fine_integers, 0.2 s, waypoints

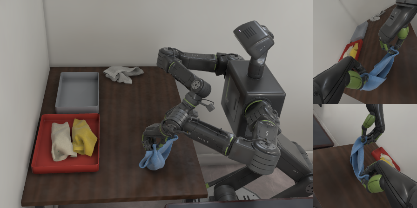R 358 119 907, 4 1 -100, 92 39 4, 0, tips 17 48 121, 23 60 125, 4 58 124, -13 54 122, -28 55 109. L 448 248 952, -1 -1 -100, -57 82 -1, 0, tips 15 -46 121, 17 -60 125, 4 -59 126, -12 -53 122, -28 -54 110. Base. Camera 633 1393 1935, -12 -82 -56, -99 11 6
35772,11927,90670,17212,25940,530,0,1695,4799,12073,2265,5989,12528,398,5753,12434,-1264,5372,12156,-2801,5549,10911,44825,24757,95189,9323,-29901,142,0,1519,-4598,12135,1704,-5972,12543,371,-5908,12585,-1237,-5298,12219,-2791,-5426,10950,0,0,0

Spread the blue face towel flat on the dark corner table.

36658,10013,92966,16986,26094,379,0,1976,7091,10772,2024,4152,11787,441,5003,12105,-1263,5434,12149,-2792,5521,10910,44795,23642,96765,10228,-29594,154,0,1985,-7016,10846,1970,-3997,11764,461,-4760,12047,-1207,-5267,12145,-2786,-5464,10951,-6,-2,-1
